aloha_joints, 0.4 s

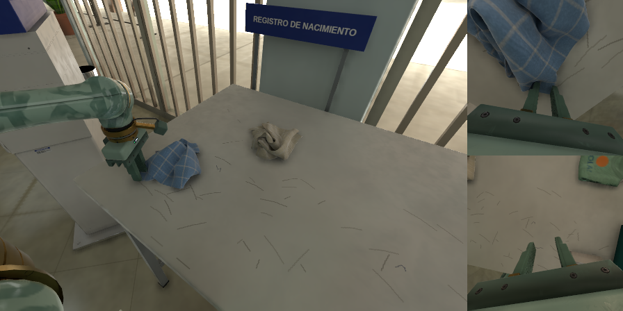R joints 142 55 -104 130 -108 92 25, 463 -188 192, 32 12 -94, 38 -93 1, 40. L joints 107 96 -99 119 117 -100 -8, 388 472 14, 0 0 -100, -88 -48 0, 23. Torso joints 187. Base. Head 35 42. Camera 205 48 426, 61 42 -67, 57 -82 0
[1.861, 1.682, -1.724, 2.071, 2.039, -1.739, -0.146, 0.21, 2.474, 0.962, -1.809, 2.276, -1.882, 1.610, 0.433, 0.36, 0.187, 0.000, 0.000, 0.000, 0.608, 0.734]

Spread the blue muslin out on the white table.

[1.856, 1.679, -1.730, 2.068, 2.030, -1.726, -0.150, 0.22, 2.474, 0.961, -1.809, 2.275, -1.882, 1.610, 0.433, 0.36, 0.187, 0.000, 0.000, 0.000, 0.605, 0.734]
